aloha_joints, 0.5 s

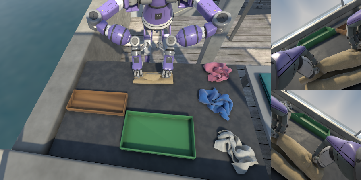R joints 116 48 -113 121 25 -63 99, 522 -122 859, 15 9 -99, 99 0 15, 0, tips 16 49 120, 21 55 125, 4 54 124, -12 52 122. L joints 107 35 -101 116 25 -72 98, 528 33 858, 15 -12 -98, -99 0 -15, 0, tips 16 -45 121, 22 -58 125, 4 -55 123, -13 -54 122. Torso joints 399. Base. Camera 1129 -38 1647, -52 -12 -85, -7 99 -11
[1.861, 0.607, -1.767, 2.020, 0.445, -1.255, 1.718, 0.00, 0.016, -0.045, 0.121, 0.022, -0.058, 0.125, 0.004, -0.055, 0.123, -0.013, -0.054, 0.122, 2.024, 0.843, -1.966, 2.119, 0.442, -1.092, 1.722, 0.00, 0.016, 0.049, 0.120, 0.021, 0.055, 0.125, 0.004, 0.054, 0.124, -0.012, 0.052, 0.122, 0.399, 0.000, 0.000, 0.000]

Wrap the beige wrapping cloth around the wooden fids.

[1.882, 0.581, -1.738, 1.897, 0.582, -1.180, 1.619, 0.00, 0.018, -0.057, 0.116, 0.020, -0.045, 0.120, 0.004, -0.053, 0.122, -0.013, -0.053, 0.122, 2.051, 0.798, -1.948, 1.995, 0.601, -1.021, 1.619, 0.00, 0.017, 0.058, 0.116, 0.020, 0.045, 0.121, 0.005, 0.050, 0.122, -0.012, 0.052, 0.122, 0.399, 0.000, 0.000, 0.000]
